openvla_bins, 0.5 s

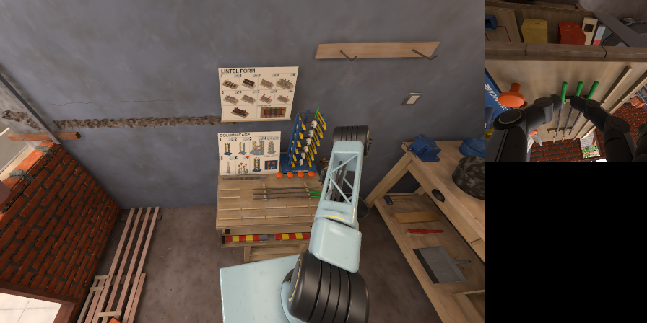R 514 128 1226, -49 71 51, 11 63 -77, 13, tips 0 -19 175, 30 124 157, 0 17 178, -30 124 157. Base. Camera 1079, 0 -67 -74

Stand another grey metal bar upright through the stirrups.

125 134 136 128 127 129 22 128 128 128 128 128 128 128 128 128 128 128 128 128 128 128
